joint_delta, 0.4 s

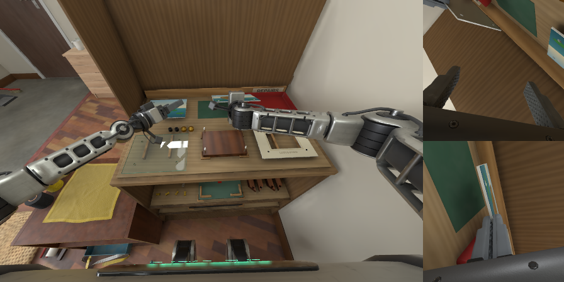R joints 68 30 -92 95 0 -63 0, 615 -92 918, 92 3 -39, 39 1 92, 2. L joints 36 48 -55 95 -76 0 -15, 581 142 931, 78 -61 -10, 47 69 -54, 90. Torso joints 406. Base. Camera 116 -1 1273, 63 -1 -78, -2 -100 0

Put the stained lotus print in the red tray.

R520623508443585673433498 L574507383533890227534500 B500500500
